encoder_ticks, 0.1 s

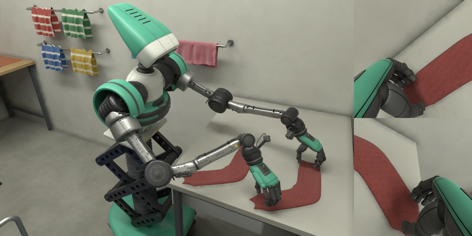R joints 56 19 -45 87 10 -93 62, 628 -135 230, 1 -1 -100, 89 -45 1, 46, tips 15 16 124, 21 77 126, 4 78 125, -13 78 122, -28 80 110. L joints 71 2 -27 42 14 -63 17, 752 126 229, 1 1 -100, -100 2 -1, 45, tips 15 -17 124, 21 -77 125, 4 -78 125, -12 -78 122, -28 -80 110. Torso joints 207. Base. Camera 676 -901 976, -40 77 -50, 89 45 -4
2690,2268,1542,3034,2163,988,2758,46,15,16,124,21,77,126,4,78,125,-13,78,122,-28,80,110,2851,2074,1744,2529,2205,1333,2237,45,15,-17,124,21,-77,125,4,-78,125,-12,-78,122,-28,-80,110,207,0,0,2048

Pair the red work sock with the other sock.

2688,2238,1530,2991,2131,997,2798,46,15,16,124,21,77,126,4,77,125,-13,79,122,-28,81,110,2866,2057,1742,2467,2200,1376,2236,46,15,-16,124,21,-77,125,4,-78,125,-12,-79,122,-28,-80,110,207,0,0,2048
